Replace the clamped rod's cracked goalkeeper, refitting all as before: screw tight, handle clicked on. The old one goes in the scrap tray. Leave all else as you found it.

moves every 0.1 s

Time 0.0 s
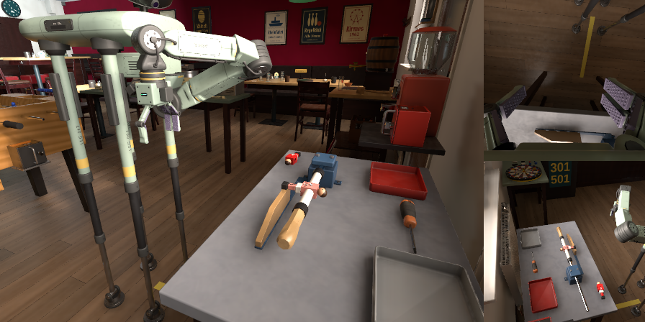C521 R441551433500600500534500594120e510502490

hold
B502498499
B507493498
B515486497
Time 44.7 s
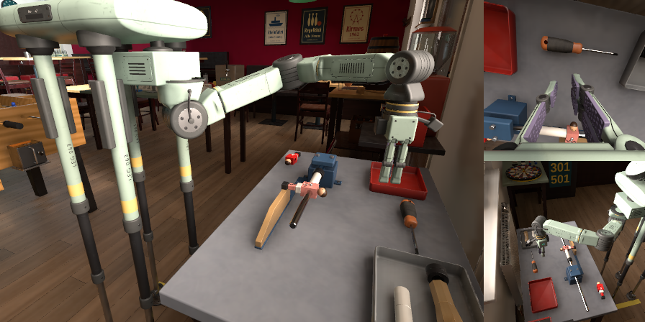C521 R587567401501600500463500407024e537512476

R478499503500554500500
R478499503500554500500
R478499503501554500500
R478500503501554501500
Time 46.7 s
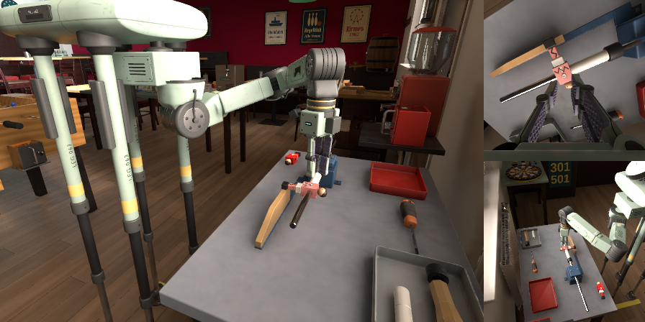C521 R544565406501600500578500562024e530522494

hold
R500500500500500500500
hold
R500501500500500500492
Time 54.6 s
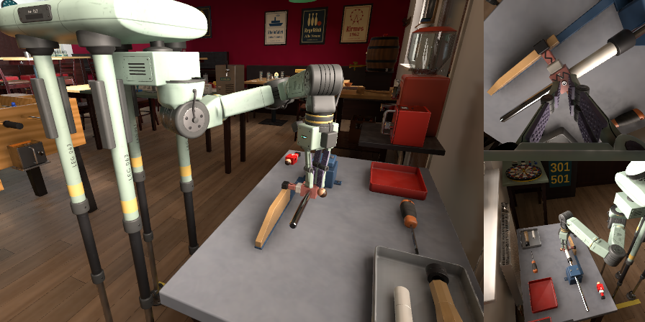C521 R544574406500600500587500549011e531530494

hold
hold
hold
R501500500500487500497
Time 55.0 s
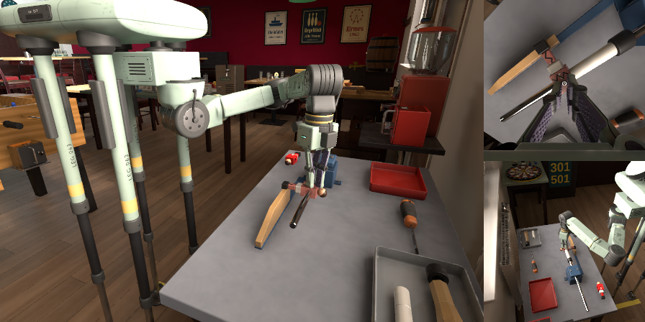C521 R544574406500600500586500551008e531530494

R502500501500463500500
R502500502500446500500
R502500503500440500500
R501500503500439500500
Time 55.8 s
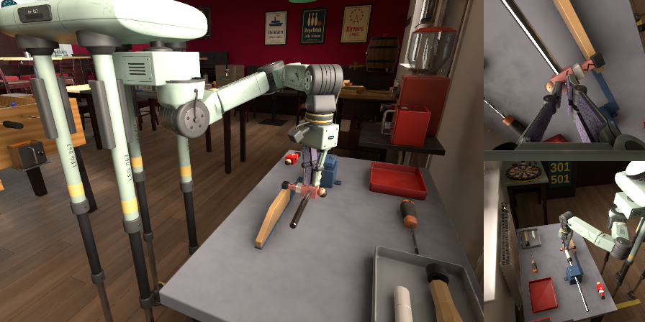C521 R544574409500600500441500580008e526517497

R498500503500439500500
R497500502500438499500e492483501
R497500502501440500500e496491500
R497500501500439500500e499498500
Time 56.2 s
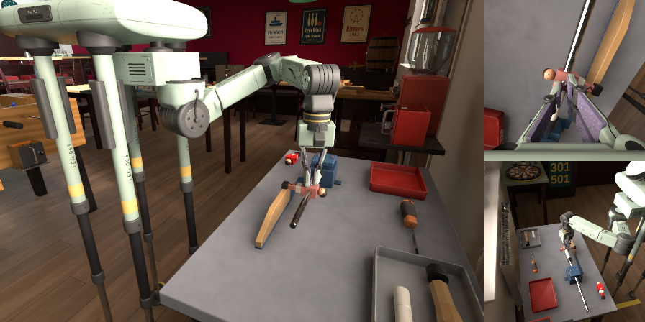C521 R543573409500600500400500503008e523510498

R497500500500438500500e500499500
R497500499500440500500e501500499
R497500499500439500500e501501499
R498500498500438500500e501500499
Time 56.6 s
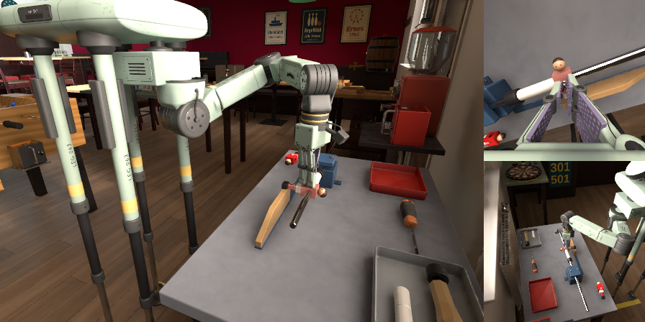C521 R542573409500600500435500424008e524510498

R498500498500439500500e501499498
R499500497500438500500e502499497
R499500497500438500500e502499497
R500500497500440500500e503501497
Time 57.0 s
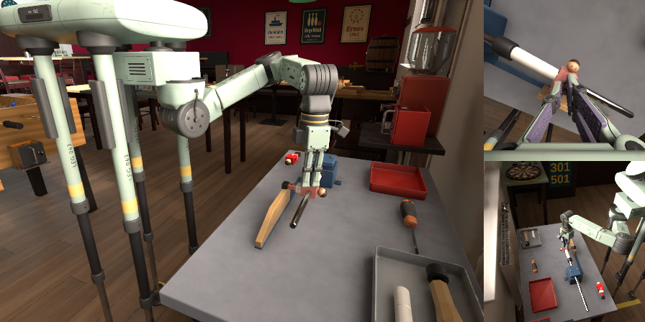C521 R541573407500600500519500402008e524510496

R501500497500439500500e503501497
R502500498500439500500e502501498
R502500498500439500500e502500497
R502500499500451500500
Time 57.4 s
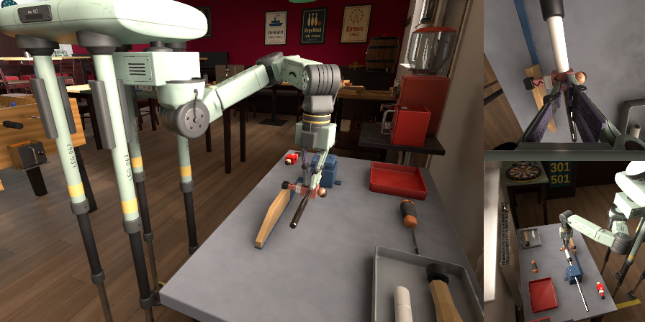C521 R542573406500600500587500451008e525510495

R501500499500476500500
R500500500500494499500
hold
R500500500500500500500
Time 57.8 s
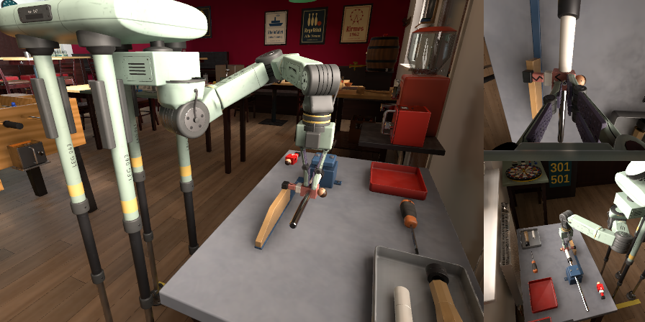C521 R542573406500600500593500462008e525508495

R500500500500500500508
hold
hold
hold
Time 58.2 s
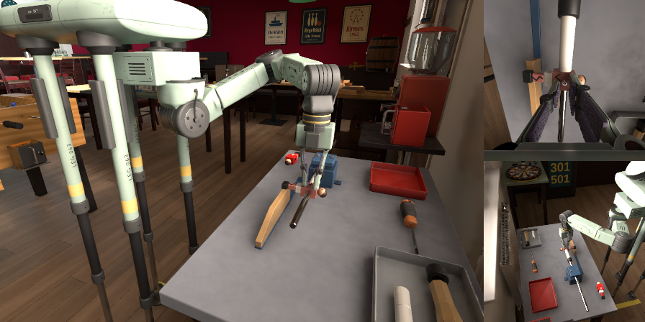C521 R542573406500600500593500462016e525508495

R499500500500514500500
R498500501500537500500
R498500502500554501500e507524504
R498500503500561501500
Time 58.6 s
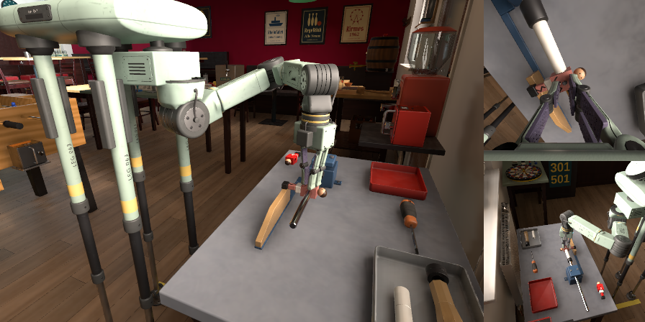C521 R541573407500600500558500418016e526514496

R499500503500560500500
R499500503500562500500
R500500503500561500500
R501501503501561500500e505522501
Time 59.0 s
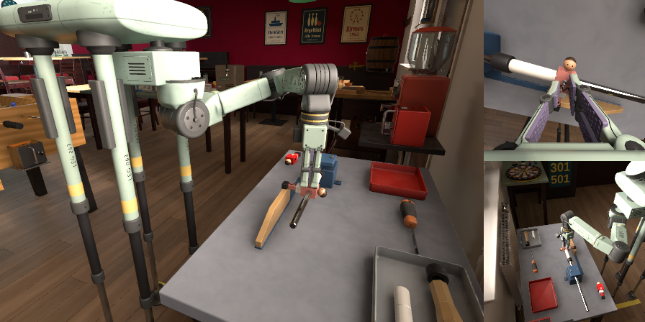C521 R541573408500600500472500404016e528523497

R502501503501562499500e501507501
R502500502500561500500e499501501
R502499502500560500500e499502502
R503500502500561500500e498498502
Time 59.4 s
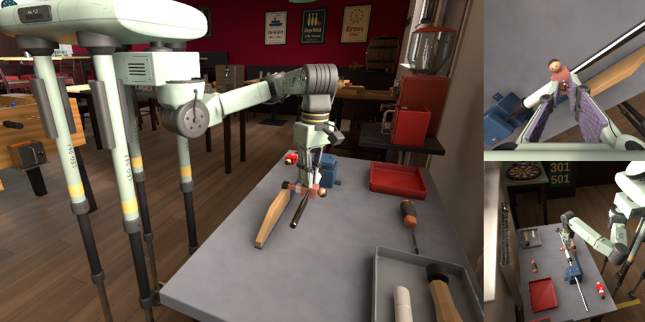C521 R542573409500600500407500462016e528526498

R504500501501561500500
R503500500501561500500e500497500
R503500499500561500500e500498499
R503500499500561500500
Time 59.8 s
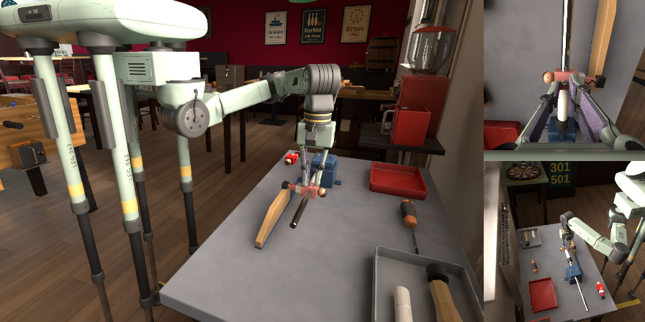C521 R544573409500600500413500549016e528525497

R502500498500560500500e501500499
R502500497500561500500e501496497
R502500497501561500500
R501500497501561500500e503499495
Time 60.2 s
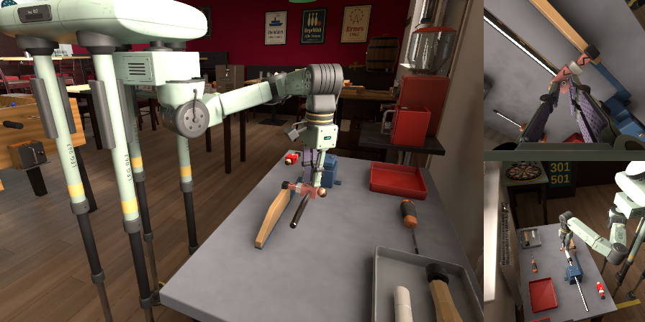C521 R544573408500600500484500599016e530526496

R500500497500561500500e501498498
R499500497500560500500
R499500497500562500500e501498498
R498501497500562500500
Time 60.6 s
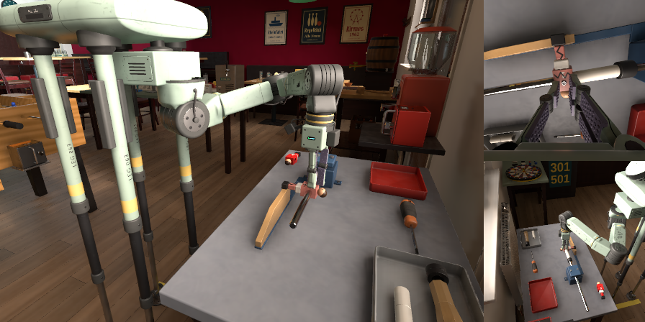C521 R544573407500600500567500574016e530526495

R498500498500547500500
R499500499500524500500
R500500500501507500492
hold
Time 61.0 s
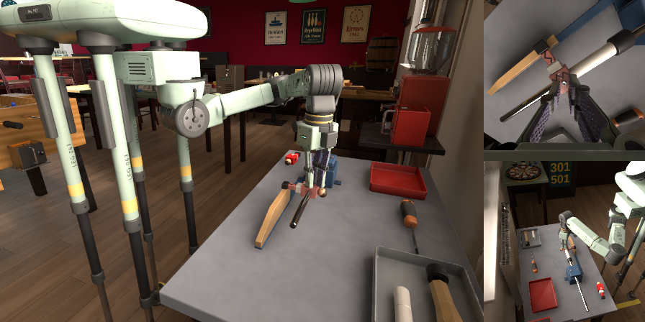C521 R544573406500600500587499549011e531528495

R500500500
hold
R501500501500486500500
R502500501499463500497e495487503
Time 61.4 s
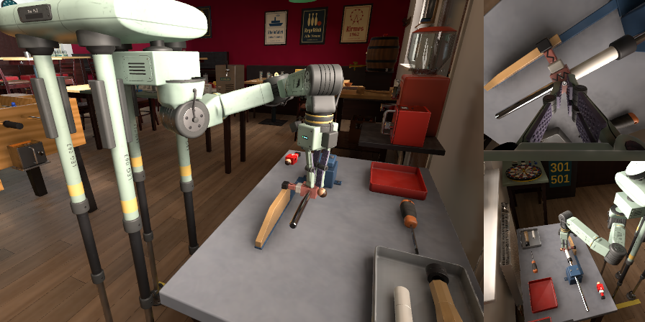C521 R544573407500600500579500561008e531527494

R502500502499446500500
R502500503500439500500
R502500503500438500500
R501500504500439500500
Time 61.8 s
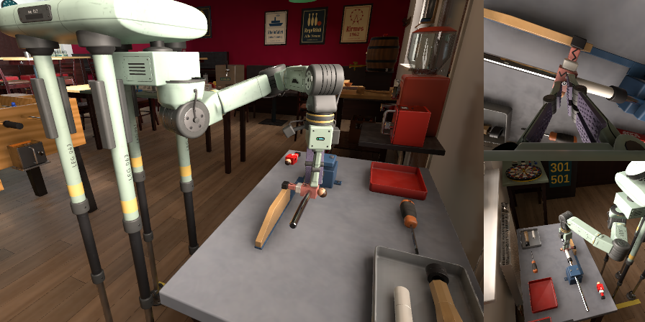C521 R544573408500600500503500600008e528519496

R500500504500439499500
R499500503500439500500
R499500503500440500500
R498500503500440500500e496493501
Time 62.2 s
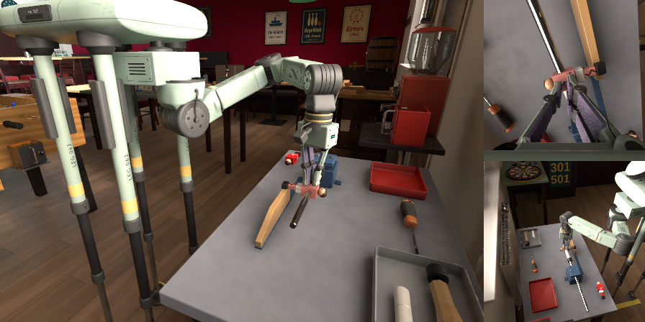C521 R544573409500600500424500565008e524511497

R498500502501440500500
R497500502500439500500e498498501
R497500501500439499500e498498501
R497500500500439500500e501504501
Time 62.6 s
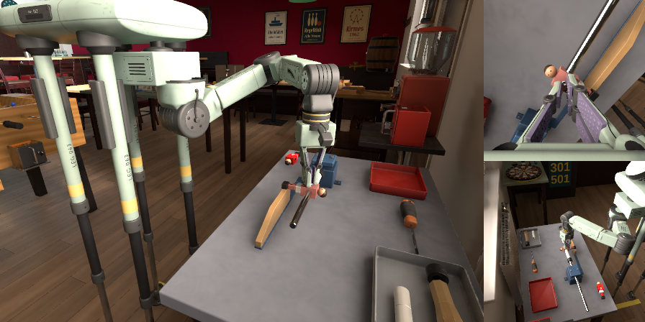C521 R542573409500600500402500482007e523510498

R497500500500438500500e500498499
R497500499500438500500e502502499
R498500498500439500500e502501498
R498500498500439500500e503504498
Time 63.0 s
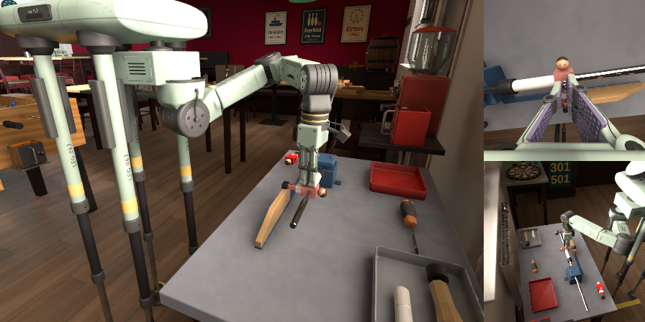C521 R541573408500600500453500412007e524510497

R499500497500439500500e501499498
R499500497500439500500e503502498
R500500497500438500500e502499497
R501500497500439500500e503502498
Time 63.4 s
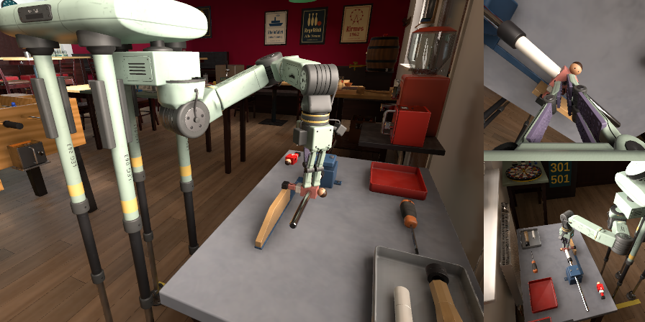C521 R541573407500600500540500408007e525510496

R502500498500438500500
R502500498500439500500e498491497
R502500499500453499500e502503499
R501500499500475500500
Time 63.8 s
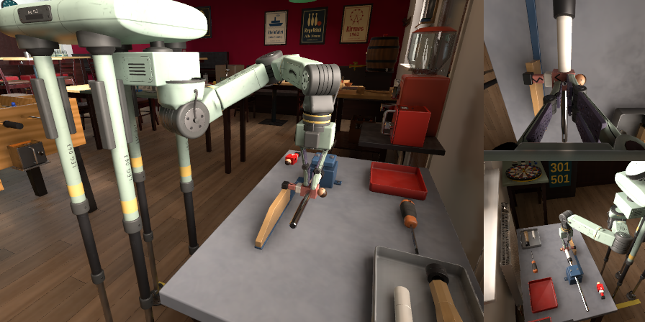C521 R542573406500600500592500460007e525509495

hold
hold
R500500500500501499508
hold
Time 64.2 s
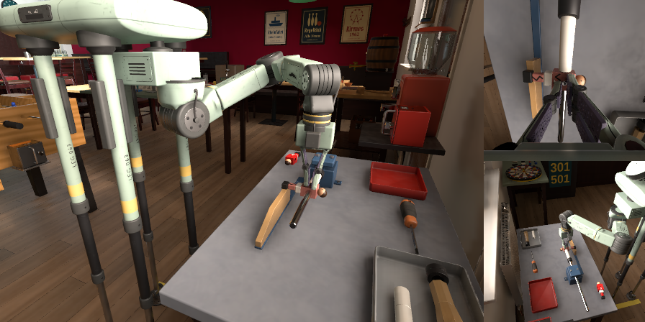C521 R542573406500600500593500462009e525510495

R500500500500500500500
hold
R500500500500504500500
R499500501500525500500
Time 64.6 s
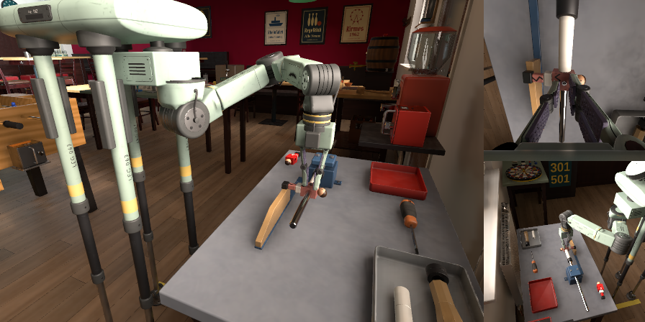C521 R542573406500600500590500456016e525510495

R498500502500548500500
R498500502500558500500e507525503
R498500502500561500500
R498500503500562500500
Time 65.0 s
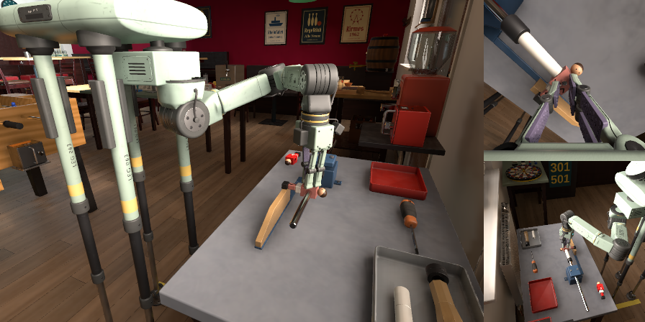C521 R541573407500600500527500404016e528519496

R499500503501561500500
R501500504501561500500
R502500503501560500500e500506503
R502500503500561500500e499503501
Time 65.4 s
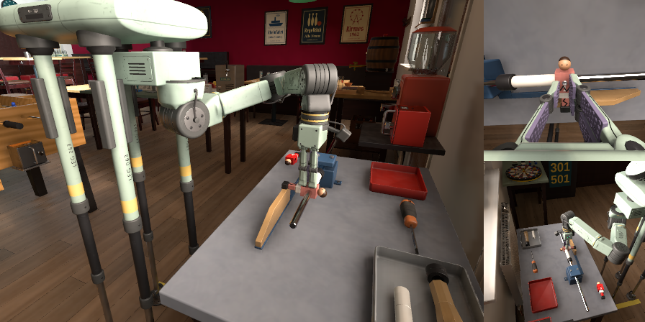C521 R542573409500600500442500419016e529525497

R502500502500562500500e500504500
R503500502500561500500e498497501
R503500501501561500500
R503500501501562500500e500497499
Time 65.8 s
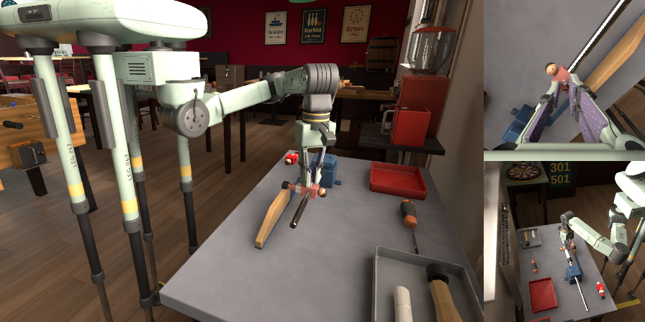C521 R543573409500600500400500495016e528525498

R503501499500562500500e500499499
R503500499500561500500
R503500498500561500500e501498498
R503500498501560500500
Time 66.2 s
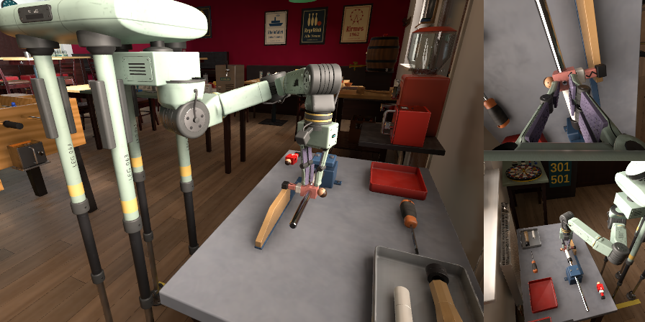C521 R544573409500600500433500574016e529525497

R502500498501561500500e503502497
R501500497500562501500e501498498
R500500496500561500500
R499499497500561500500e502501497
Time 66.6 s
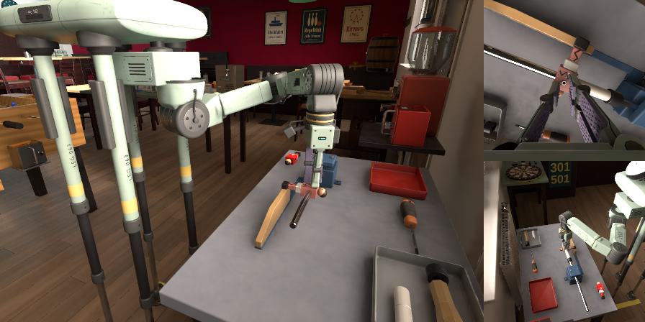C521 R544573408500600500517500598016e530526496

R499500497500561500500e501498498
R499500497500560500500
R498500497500557500500
R498500498500537500500
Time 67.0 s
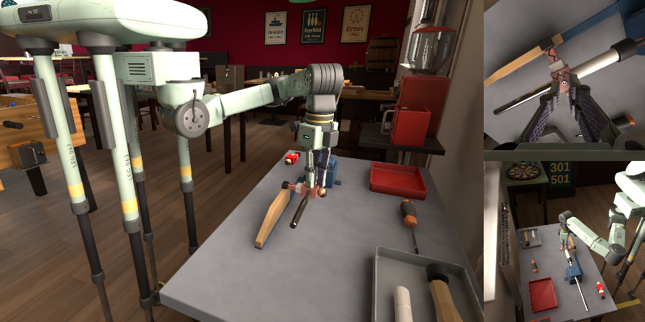C521 R544573406500600500584500554016e531528495

R499500500501514500492
hold
hold
hold
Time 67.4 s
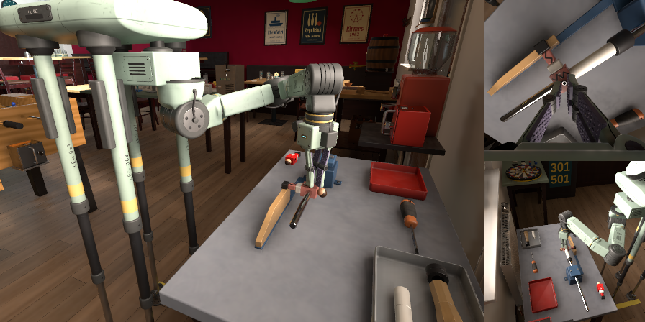C521 R544573406500600501587500549008e531529494

R501501500500495500500
R501501501500475500500
R502501502499452500497
R502500503499441500500e492480505
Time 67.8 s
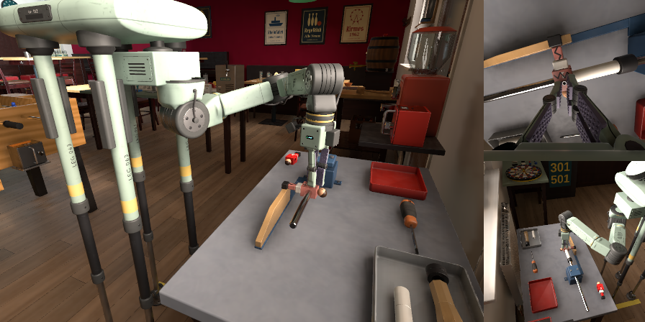C521 R544573407500600500555500583008e530526495

R502500503500438500500
R501500503501439500500
R500500504500439500500
R500500504500440499500
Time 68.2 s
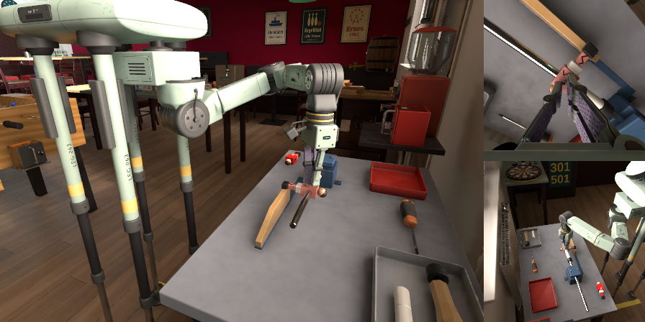C521 R544573408500600499470501595008e527517497

R499500503500440500500
R498500503500439500500
R498500502501440500500e496490500
R497500502501439500500e497494500
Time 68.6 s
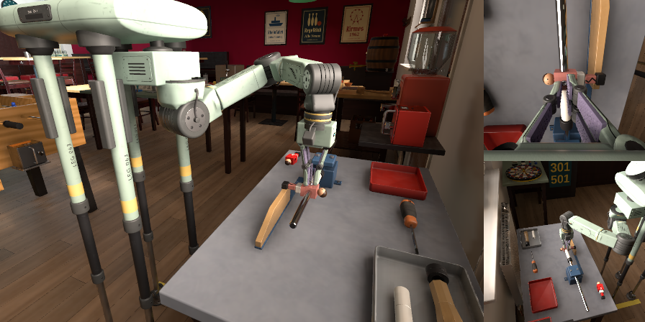C521 R543573409500600500407500536008e524510497

R497500501500438500500e500502501
R497500501500439500500e499499501
R497500500500439500500e501502500
R497500499500440500500e499497499
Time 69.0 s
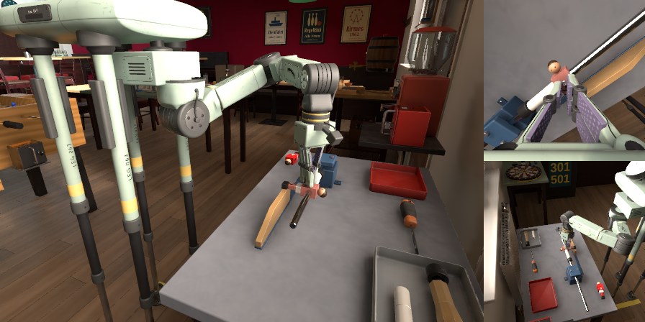C521 R542573409500600500413500451008e523510498

R497500498500438500500e502502499
R498500498500438500500e500497498
R498500498500439500500e502502498
R499500497500438500500e502500497
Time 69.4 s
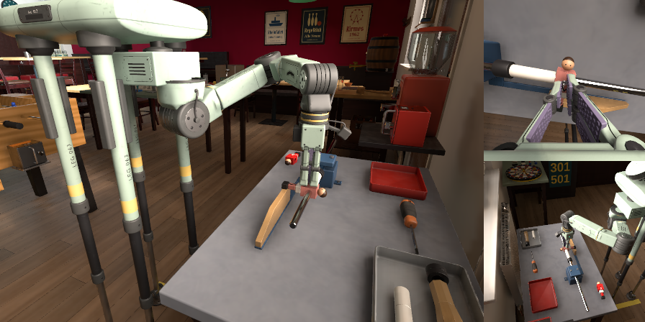C521 R541573408500600500485500401008e524510497

R500500497500438500500e505506497
R501500497500440500500e503501497
R501500497500439500500e503502497
R502501498500438500500
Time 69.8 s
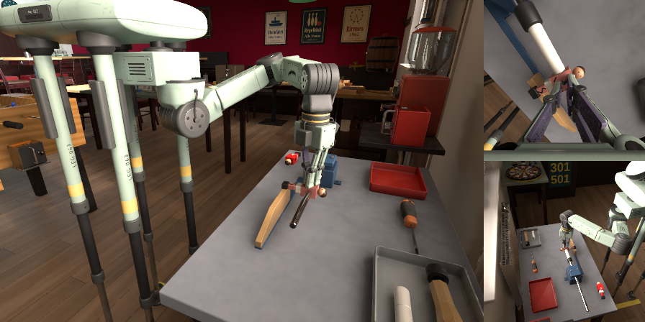C521 R542573407500600500568500426008e525510496

R502501498500442500500e496486498
R502501499500463500500
hold
hold
